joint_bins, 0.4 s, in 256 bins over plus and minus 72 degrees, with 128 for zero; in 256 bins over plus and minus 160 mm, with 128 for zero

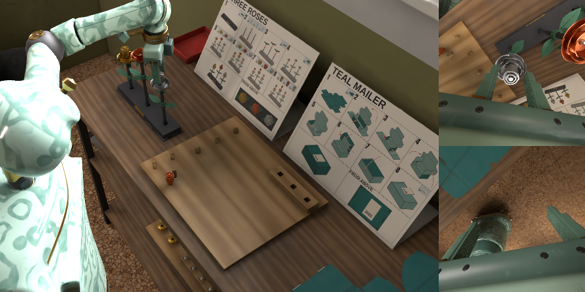R joints 96 57 -79 92 131 -123 76, 521 -355 226, 0 0 -100, 0 -100 0, 110. L joints 140 103 -117 102 133 -134 -147, 329 579 218, -1 1 -100, 29 96 1, 42. Torso joints 295. Base. Camera 312 -566 1127, 11 67 -73, 99 -17 -1

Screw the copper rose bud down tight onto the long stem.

128 128 128 128 128 128 128 255 119 124 143 133 142 118 158 98 128 128 128 128
